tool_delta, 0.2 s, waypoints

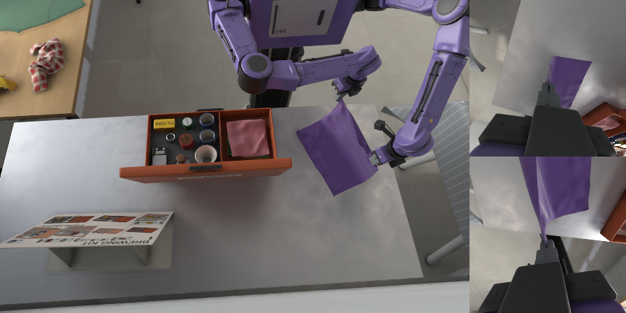R 363 956 654, -8 99 10, -92 -3 -40, 2. L 463 981 413, -10 99 12, -92 -4 -39, 2. Base. Camera 1111, -1 92 40, 100 1 0

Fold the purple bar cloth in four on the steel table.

R503480518503501500498 L503480518503500500498
